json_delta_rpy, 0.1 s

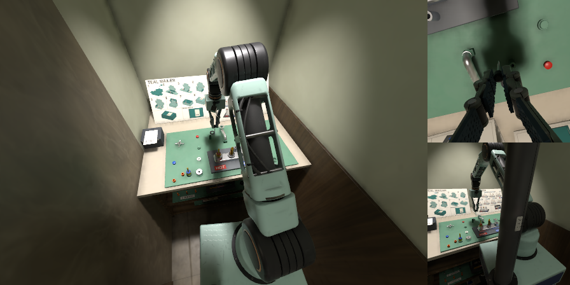R 621 76 156, 1 0 -100, -12 99 0, 13. Base. Camera -2 129 712, 66 -5 -75, -7 -100 0

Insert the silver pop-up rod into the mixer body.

{"arm": {"position": {"x": -14.8, "y": -17.4, "z": 2.4}, "grip": 0.00}}
